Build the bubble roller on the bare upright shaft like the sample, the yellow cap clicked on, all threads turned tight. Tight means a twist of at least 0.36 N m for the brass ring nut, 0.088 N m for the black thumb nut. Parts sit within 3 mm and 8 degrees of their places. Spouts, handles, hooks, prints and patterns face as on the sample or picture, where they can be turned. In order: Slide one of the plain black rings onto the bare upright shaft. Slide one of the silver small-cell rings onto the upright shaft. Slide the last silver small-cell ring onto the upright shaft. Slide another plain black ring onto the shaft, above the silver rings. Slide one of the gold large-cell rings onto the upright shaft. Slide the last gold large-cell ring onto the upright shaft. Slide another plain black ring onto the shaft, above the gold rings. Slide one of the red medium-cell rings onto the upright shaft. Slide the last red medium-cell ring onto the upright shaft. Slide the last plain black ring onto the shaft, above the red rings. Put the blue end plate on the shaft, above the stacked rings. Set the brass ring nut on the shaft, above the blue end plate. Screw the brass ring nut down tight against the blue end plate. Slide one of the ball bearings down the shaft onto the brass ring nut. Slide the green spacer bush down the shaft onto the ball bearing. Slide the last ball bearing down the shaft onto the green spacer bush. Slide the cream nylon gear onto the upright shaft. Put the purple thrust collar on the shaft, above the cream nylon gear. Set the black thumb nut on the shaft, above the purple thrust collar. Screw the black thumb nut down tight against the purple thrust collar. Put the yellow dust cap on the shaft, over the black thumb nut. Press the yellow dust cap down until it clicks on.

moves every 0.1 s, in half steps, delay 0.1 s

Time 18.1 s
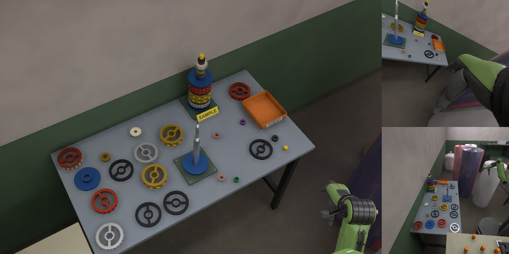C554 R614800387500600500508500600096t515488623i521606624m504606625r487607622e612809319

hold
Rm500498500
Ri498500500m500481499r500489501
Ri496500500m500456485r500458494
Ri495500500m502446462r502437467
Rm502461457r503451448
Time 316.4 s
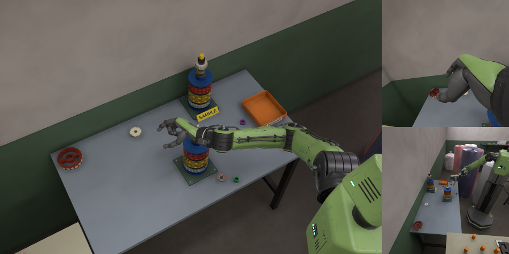C554 R481796456419557487467474591033t515514624i515580625m506544574r490540566e599793454

R520526597501486497500
R522524596498484494500
R525524595497484492500
R533526592497484491500
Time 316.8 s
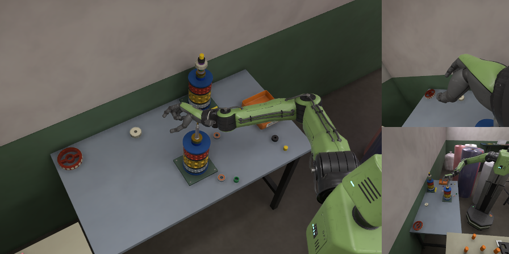C554 R486802477422558479457474586033t515514624i515580625m506544574r490540566e607770467

R541532585496484489500
R552540573496484487500
R560548560494484487500
R568552547496486487500
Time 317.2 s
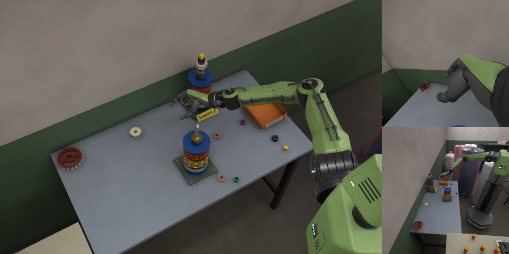C554 R496810496430564468445481581033t515514624i515580625m506544574r490540566e607758471

R575558534495486485500
R578556525496486482500
R578552518496488482500
R565542512497490486500
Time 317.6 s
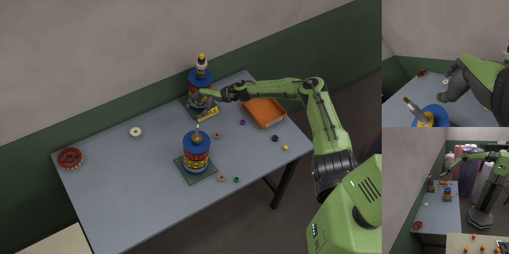C554 R512822504441569458435490575033t515514624i515580625m506544574r490540566e609757471

R549530507499494490500
R527516504499496492500
R509504501
R499500498500500500500
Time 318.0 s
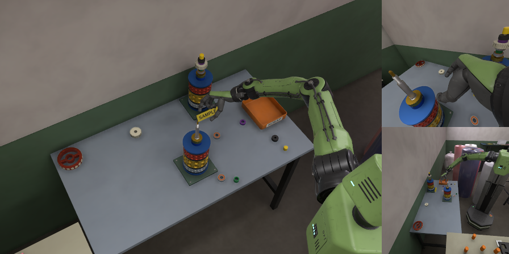C554 R524829506450573454430497572033t515514624i515580625m506544574r490540566e611757470

hold
R499502496t499499500i500501500
R496508480498498501500
R491518461496498499500t500499500
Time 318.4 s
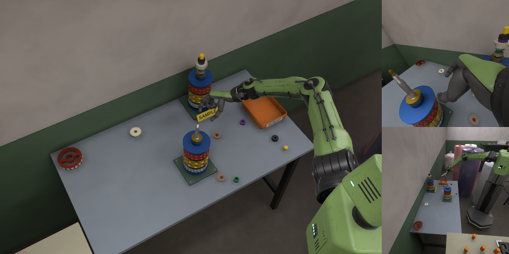C554 R524829506450573454430497572033t515514624i515580625m506544574r490540566e611757470

R485528442496500499500t500499500
R478532427496504499500
R472528429497510497500
R473520439501518496500
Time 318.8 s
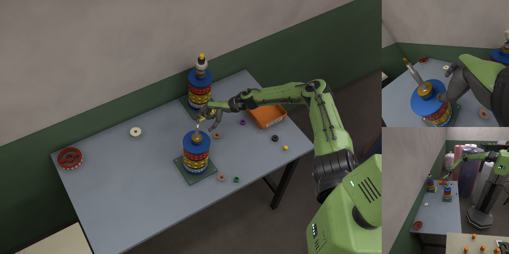C554 R520835494450572452431500572034t515513624i515581625m506544574r490540566e613760470

R477510457503520495500
R482502472503518497500
R489502485504514499500
R492500490504512501500
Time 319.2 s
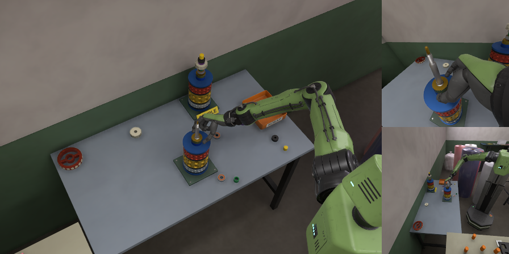C554 R515838484446574460441501581034t515513624i515581625m506544574r490540566e614761469

hold
hold
hold
Rt500505500i500495500
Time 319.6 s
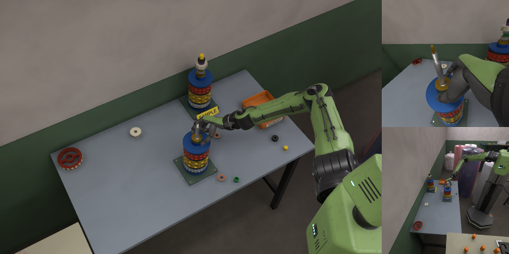C554 R514838483444574464446499584034t515513624i515581625m506544574r490540566e615763468

hold
Rt500505500i500495500
Rt500504500i500495500
Rt500504500i500495500
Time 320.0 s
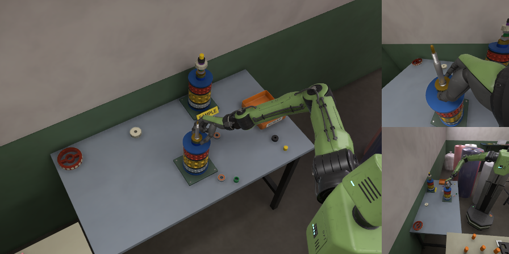C554 R514838483444574464445499584027t515518624i515576625m506544574r490540566e615763468

Rt500504500i500499500
Rt500507499i501492499
Rt502524494i503474493m500500497r500500498
Rt504539486i506460484r500500497
Rt505543482i507457480m500500497r500500497
Rt505545481i508456479m500500497r500500497
Rm500500497r500500497
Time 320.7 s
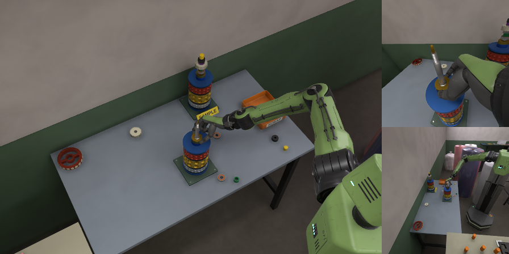C554 R514838483444574464445499584021t515522624i515572625m506544571r490540563e615763468

Rm500500497r500500497
Ri508455479m500500497r500500497
hold
R500500500499506498500m500500497r500501497
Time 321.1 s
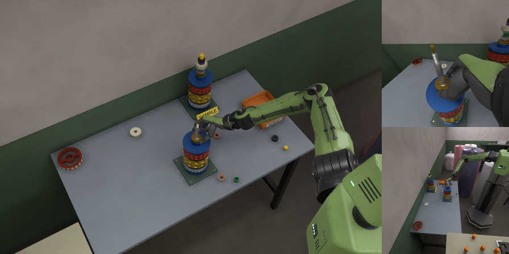C554 R514838483444574464445499584021t515522624i515573625m506544567r490540559e615763468

R499500498499514498500
R499500498501522497500
R501500497499528498500m500501498r500501499
R501500497500530500500
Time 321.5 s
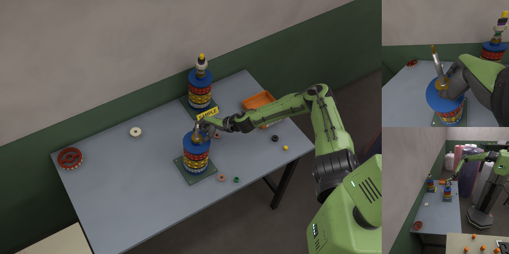C554 R514838483441575471456500590021t515522624i515573625m506544564r490541557e615763468

R501500497501530502500
R501500497501530502500
R501500497501530502500
R501500497501530502500
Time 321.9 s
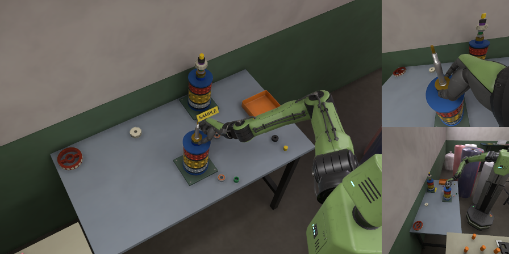C554 R514838482435574485477499597021t514522624i515573625m506545563r490542556e617769466

R499500498500530500500
R499500498500526500500
R500500500500518500500
R500500500499514498500
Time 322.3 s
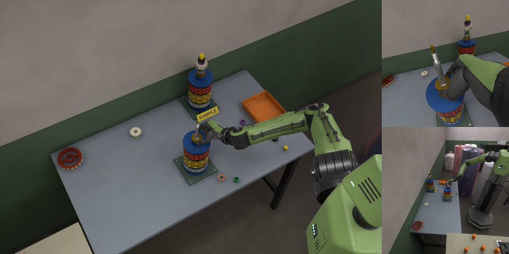C554 R514838482433574498497500600021t514523624i515573625m506545563r490542556e617780461

R500500500501512497500
R499498503501510497500
R499498503499510498500
R499500503499516498500
